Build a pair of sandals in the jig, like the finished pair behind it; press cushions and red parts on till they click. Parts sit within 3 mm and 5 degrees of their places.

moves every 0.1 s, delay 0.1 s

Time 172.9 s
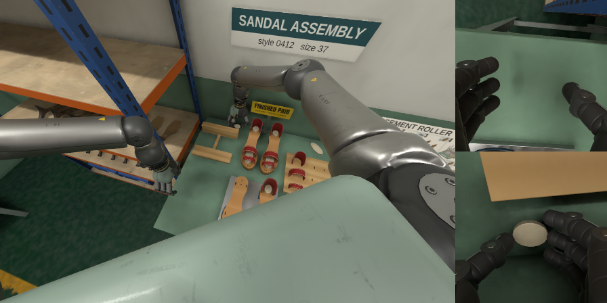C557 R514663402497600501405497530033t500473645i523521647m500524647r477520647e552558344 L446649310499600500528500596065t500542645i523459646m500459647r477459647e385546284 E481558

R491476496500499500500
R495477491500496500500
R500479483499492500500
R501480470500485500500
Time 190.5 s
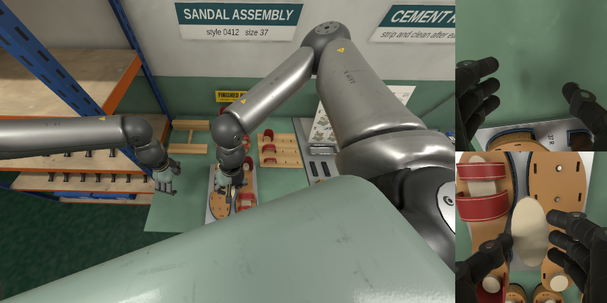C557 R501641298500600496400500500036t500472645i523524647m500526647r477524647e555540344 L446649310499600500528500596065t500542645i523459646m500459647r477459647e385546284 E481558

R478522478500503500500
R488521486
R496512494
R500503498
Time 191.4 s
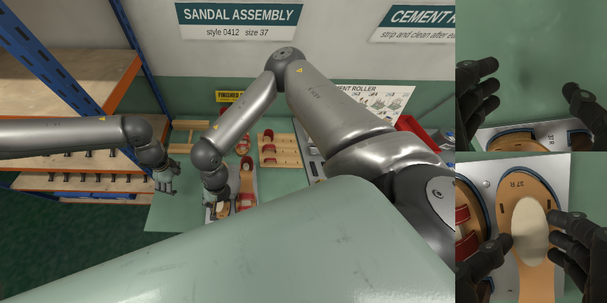C557 R492650290500600496400500503036t500472645i523524647m500526647r477524647e537551343 L446649310499600500528500596065t500542645i523459646m500459647r477459647e385546284 E481558

R502500500
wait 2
R501499499
hold
R501502499
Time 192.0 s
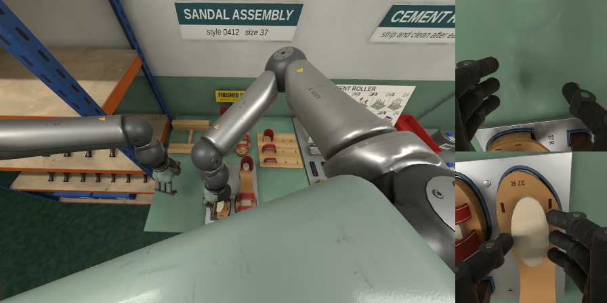C557 R493650290500600496400500503036t500472645i523524647m500526647r477524647e537551343 L446649310499600500528500596065t500542645i523459646m500459647r477459647e385546284 E481558

R501507499500501500500
R501510499
R502511499e499507498
R501510498e500505500
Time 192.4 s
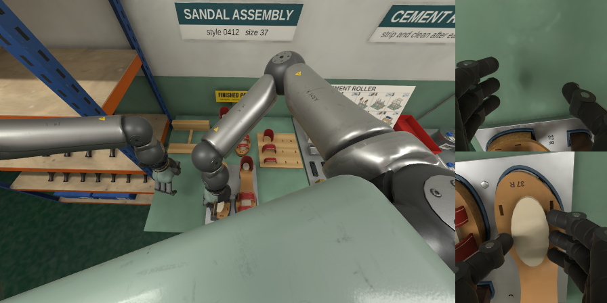C557 R493654290500600496400500504036t500472645i523524647m500526647r477524647e537553343 L446649310499600500528500596065t500542645i523459646m500459647r477459647e385546284 E481558

R501507499
R501504499
R500503499
R500503499
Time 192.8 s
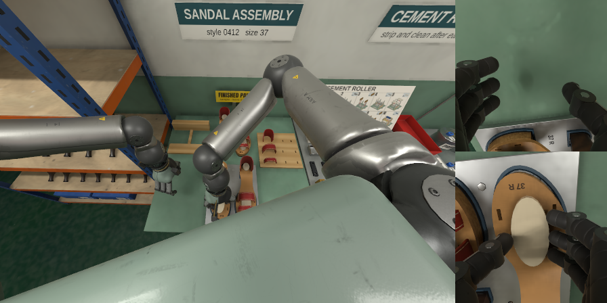C557 R493657290500600496400500504036t500472645i523524647m500526647r477524647e537555342 L446649310499600500528500596065t500542645i523459646m500459647r477459647e385546284 E481558

R501503499
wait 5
R501499499t500501500m500499500
Rt500499500i500501500m500501500
Rr500501500
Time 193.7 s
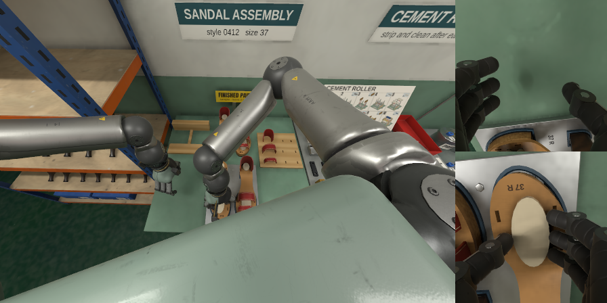C557 R493658290500600496400500504037t500472645i523525647m500527647r477524647e537556342 L446649310499600500528500596065t500542645i523459646m500459647r477459647e385546284 E481558

Rt500498500i500502500m500501500r500502500
R500498499m500501500
R495493499501500500500t500496500i500504500m500503500r500504500
R489488499502500500500t500494500i500507500m500505500r500507500
R482491499503500500500t500495500
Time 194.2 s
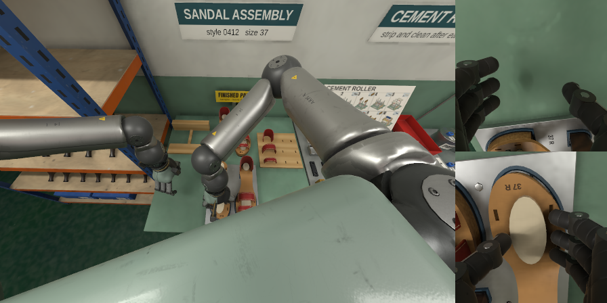C557 R491656290500600497400500504042t500469645i523527647m500529647r477527647e536555342 L446649310499600500528500596065t500542645i523459646m500459647r477459647e385546284 E481558

R479497500503500500500
R486503500502500500500
R495507500
R501510499
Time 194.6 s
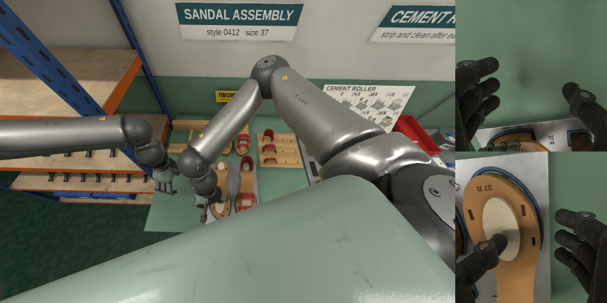C557 R485656291500600500400500504049t500466645i523532647m500532647r477532647e529554340 L446649310499600500528500596065t500542645i523459646m500459647r477459647e386546285 E481558

R502511499
R502516499
R501520499t500499502
R501519499t500498503
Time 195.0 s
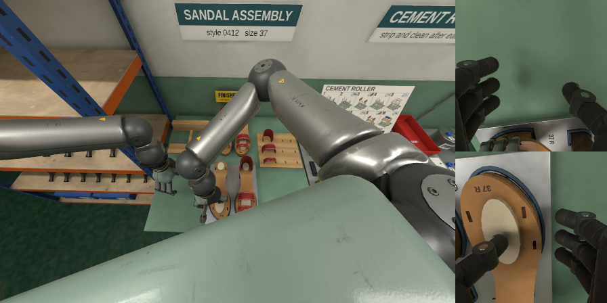C557 R484658291503600500400503504047t500467642i523533647m500532647r477533647e527556340 L446649310499600500528500596065t500542645i523459646m500459647r477459647e385546285 E481558

R501517499
R500500501500500501500t500497505
Rt500496505
hold
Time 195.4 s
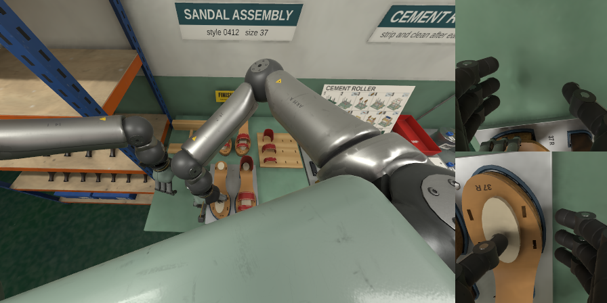C557 R484657291506600500400506504049t500465645i523533647m500533647r477533647e525555339 L446649310499600500528500596065t500542645i523459646m500459647r477459647e386546285 E481558

R503502498t500499501
hold
R503502498
R502501499
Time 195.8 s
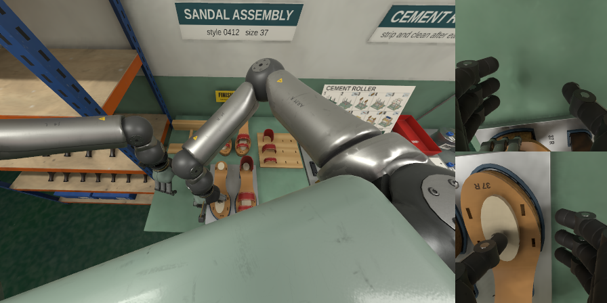C557 R484657291505600500400505504049t500466646i523533647m500533647r477533647e525555339 L446649310499600500528500596065t500542645i523459646m500459647r477459647e385546285 E481558

R501500499
R501499499t500498500
R502498500t500497500i500501500m500501500r500501500
R506489503t500494500i500504500m500505500r500504500e504479503
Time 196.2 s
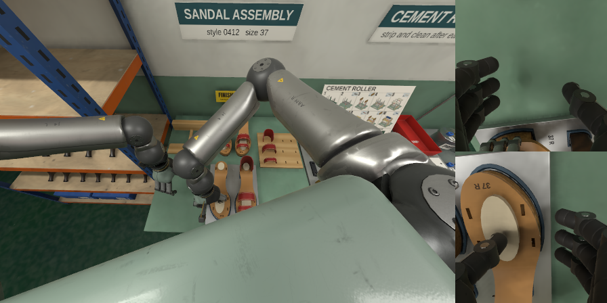C557 R484656291504600500400504504050t500465646i523533647m500533647r477533647e526555339 L446649310499600500528500596065t500542645i523459646m500459647r477459647e386546284 E481558

R513479508t500493499i500508500m500508500r500508500e511466506
R523472515500500501500t500492499i500509500m500509500r500509500
R534471522
R540473527
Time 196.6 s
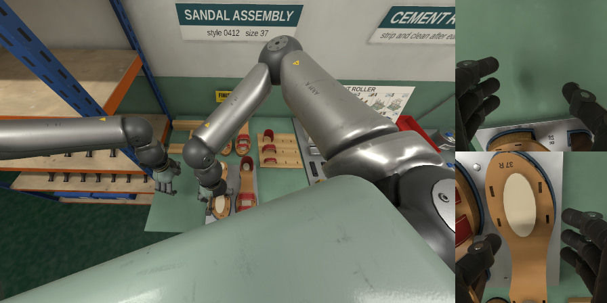C557 R492648296503600500400503504064t500458645i523540647m500540647r477540647e533545342 L446649310499600500528500596065t500542645i523459646m500459647r477459647e386546285 E481558

R543475529500500501500
R543478529e570479500
R544481529e571481494
R544484530500500500500e571487487
